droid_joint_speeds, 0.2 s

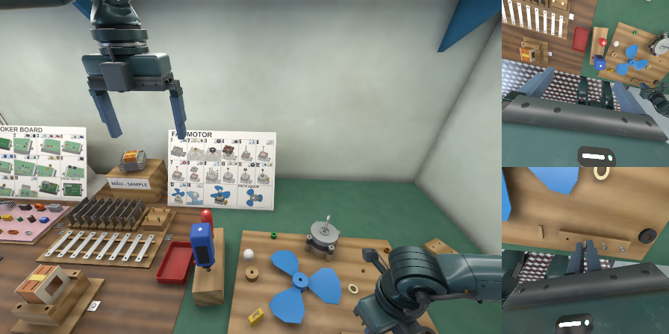R joints 90 61 -121 130 -111 68 53, 312 -239 72, 0 -2 -100, 35 -94 2, 8. L joints 137 36 -116 86 126 -97 44, 459 205 440, 0 0 -100, 0 -100 0, 110. Torso joints 439. Base. Camera 119 4 587, 84 4 -54, 5 -100 0

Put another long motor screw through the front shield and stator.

[0.29, -0.01, 0.21, 0.03, 0.42, 0.24, -0.50, 1.00, 0.00, 0.00, 0.00, -0.01, 0.00, 0.00, 0.00, 0.00, 0.000, 0.000, 0.000, 0.00]
